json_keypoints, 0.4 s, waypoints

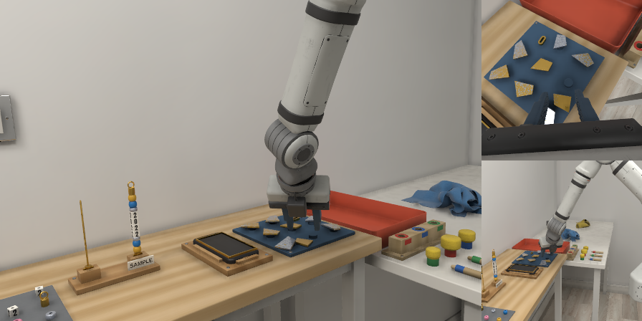R 638 96 52, 51 -29 -81, -50 -87 0, 43. Camera -109 401 320, 96 -23 -17, -24 -97 -5
{"arm": {"points": [577.0, 130.8, 149.5, 653.5, 123.6, 52.0, 622.3, 69.0, 51.9]}}

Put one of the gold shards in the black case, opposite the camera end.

{"arm": {"points": [584.6, 126.1, 122.3, 660.9, 118.9, 24.8, 629.8, 64.3, 24.6]}}
